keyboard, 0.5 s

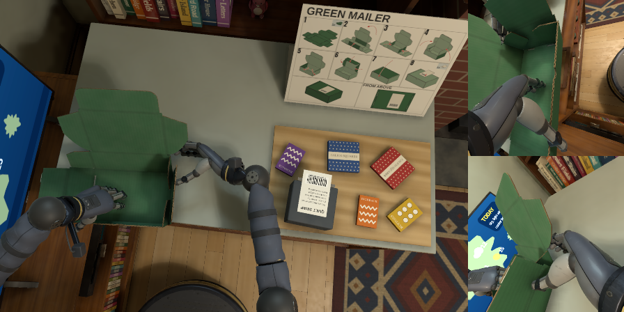R -158 980 214, -94 19 -28, -25 19 95, 82, tips 14 -1 125, 21 96 125, 4 96 126, -12 96 122, -27 95 107. L -363 1020 85, -26 96 -14, -80 -29 -53, 96, tips 19 26 117, 21 -104 125, -1 -116 122, -12 -107 122, -28 -103 103. Base. Camera 1214, 0 97 24, 100 0 0

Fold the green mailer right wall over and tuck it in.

R> a12 r1 s16 k4 q5 l6 x5 thumb 0 6 1 index -1 -3 2 middle 0 -2 0 ring 0 -5 0 little 0 -2 1
